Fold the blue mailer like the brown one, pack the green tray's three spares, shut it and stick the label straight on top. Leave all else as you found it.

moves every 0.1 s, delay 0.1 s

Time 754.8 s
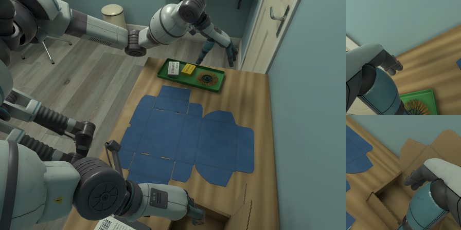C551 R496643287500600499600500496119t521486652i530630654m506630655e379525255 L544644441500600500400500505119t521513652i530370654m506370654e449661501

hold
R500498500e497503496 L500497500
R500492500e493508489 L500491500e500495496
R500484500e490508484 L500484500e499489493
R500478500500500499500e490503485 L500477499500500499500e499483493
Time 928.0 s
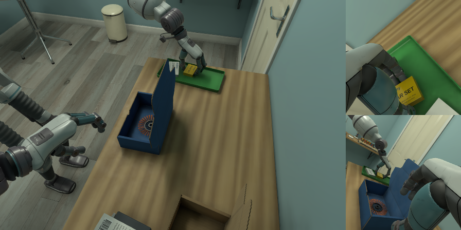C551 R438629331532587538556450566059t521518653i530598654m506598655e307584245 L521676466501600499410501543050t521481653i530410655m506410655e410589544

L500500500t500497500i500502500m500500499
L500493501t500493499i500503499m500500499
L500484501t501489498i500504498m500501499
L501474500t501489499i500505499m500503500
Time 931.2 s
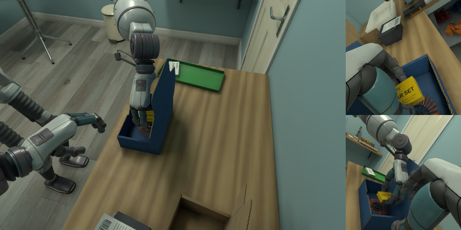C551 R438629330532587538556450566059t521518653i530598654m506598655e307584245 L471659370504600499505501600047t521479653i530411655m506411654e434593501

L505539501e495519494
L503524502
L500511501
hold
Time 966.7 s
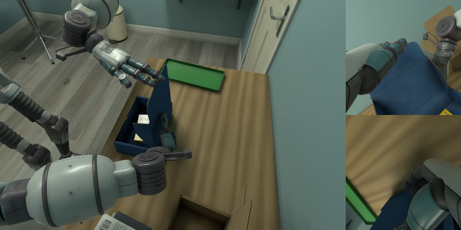C551 R493655359496504600521598497091t521502653i530613654m505614654e377608282 L464626378541588478422547542035t573372592i537323620m506311626e429586518

L497505501t501500500
R499501499500500498500 L496504500t499500500
R499501500499500497500e497497496 L494503500
R498500500499500496500 L491503502
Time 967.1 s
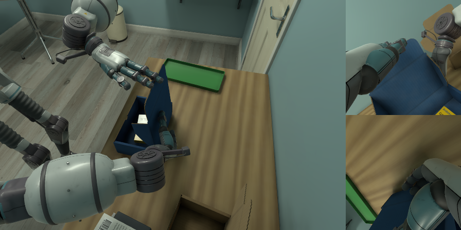C551 R492655359496505600524597497091t522502653i530613654m505614654e376608282 L463627379541588477423547542035t573372592i537322619m506311626e428588519

R498498501499499496500 L488503503
R497500501499498495500 L486504504
R498500501498497495500t499500500 L486503503e499501502
R498501500498497496500 L488504503
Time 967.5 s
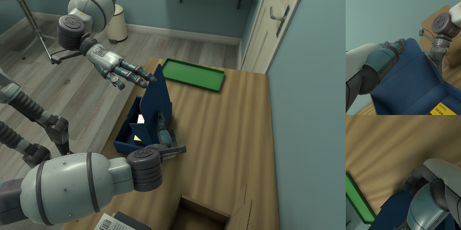C551 R491655360494507600530595495091t522502653i530613654m505614654e375608281 L457628380542588477423547542035t572372592i537323619m506311626e427589520

R499499501499498497500 L490503502
L493503502m501500500
L495502501
L496502501
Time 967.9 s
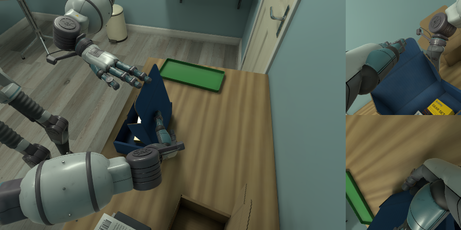C551 R491655360492508599533594495091t521502653i530613654m505614654e375608280 L454629381542588477423547542036t572372592i537323620m506310625e427590520

L495502501m501501502
L494503501
L492504502
L491505502
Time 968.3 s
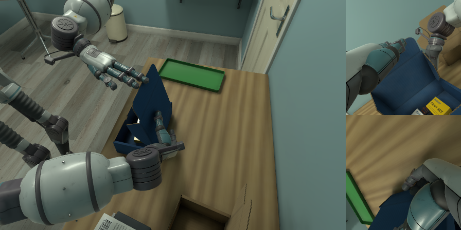C551 R491655360492508599533594495091t521502653i530613654m505614654e375607280 L451630381542588477423547542036t572372592i537323620m506308624e426592520

L491508502m500502502e499502500
L490510502
L490512502m500503504
R500501500500499499500 L491515502m501505506
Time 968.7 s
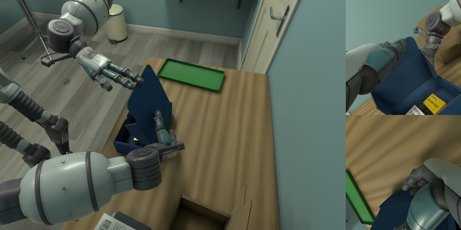C551 R491655360492508599533594495091t521502653i530613654m505614654e375607281 L447633382542588477423548542037t572372592i537323620m506306621e425594521

L492517502
R500500500499499498500 L493519502m501509510
R500500500499498498500 L494521502e498507500
L496524502m501509511e499505499
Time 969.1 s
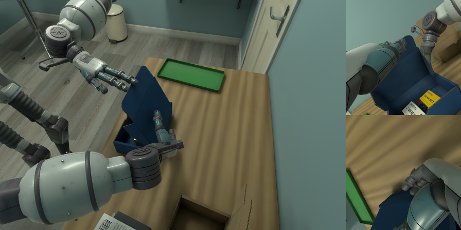C551 R490655360490509599536593495091t521502653i530613654m505614654e375608281 L443638383545586475425551541039t572372592i538322618m506304617e423598522

R501501500499499499500 L499525501i500501501m501513515
R501501500499499498500 L502525500m501514518
L503525500m501516519
R499502501500498499500m498498501 L504524500i499503503m501517520
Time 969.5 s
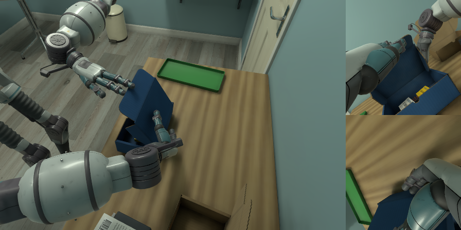C551 R490655360489511599538592494091t521502653i530613654m507615654e375608280 L441645384546585475425552541036t572372592i538323619m507308623e421603522

R499501500499498499500m499498501 L504516499
Rm500499500 Lm500510510
R500500500 L502504500i500499499m499508507
hold
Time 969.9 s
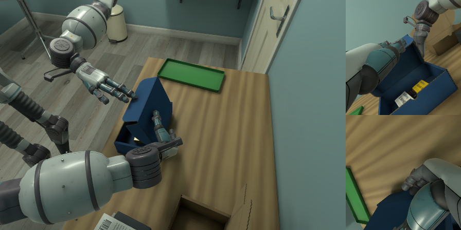C551 R490655360488512599539592494091t522502653i530613654m506613654e375607280 L442649383543587477424549542031t572372592i537324620m508317633e421604521

hold
Lm498502503
Rm500501500 Lm498501501
Lm498499499
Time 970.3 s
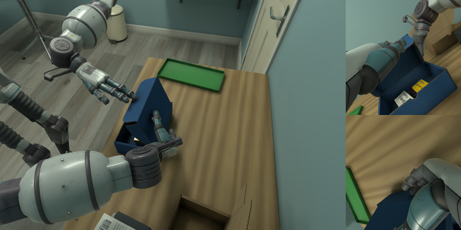C551 R490655360488512599539592494091t521502653i530613654m506614654e375607280 L442649383543587477424549542032t572372592i537323619m507317633e421603521

R501501500m500501500 Lm498498498
Rm500499500 Lm498497497
R500501500m500499500 Lm498500500
Lm498500500
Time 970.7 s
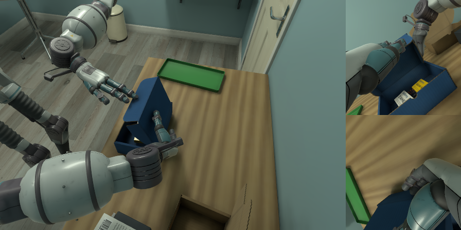C551 R490655360488512599539592494091t522502653i530613654m506614654e375607280 L442649383542588477423548542034t572372592i537323619m507313629e421603521

Lm498500500
R500501501499498498500 L501506500m498499499
R500500501498496495500 L500512499m498499499e500503497
R499500502497495493500t497501500 L498516500m499500500e499505496
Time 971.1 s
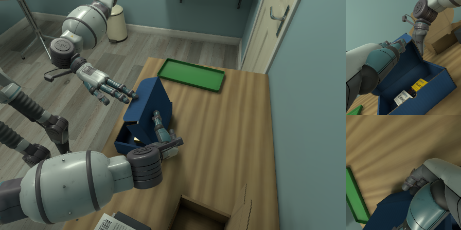C551 R490655360485513598542591494091t524502653i530613654m506614654e376607281 L442651383543588477423548542035t572372592i537323619m506310626e420604521

R497501502496494492500t496501500 L497516501500499502500m499500500e498506497
R496501502495494491500t495501500 L495516501e497507498
R495501503494493490500 L493515502
R495502503494493489500t494502500 L492515502m499501501
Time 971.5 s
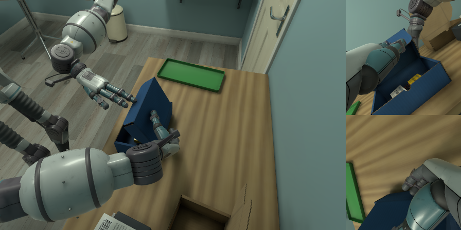C551 R488655361479521595553585493091t524502653i530613654m506614654e375606280 L439657384543587477423549542036t572372592i537323619m506309625e419608521

R495502503493492488500t493502500 L492517502
R495502502493493488500t492502500 L493517502m499502501
R494503502493494488500 L493516502m499502501
R494504501495496488500t492502499e491498491 L494516502m499502502e498505498
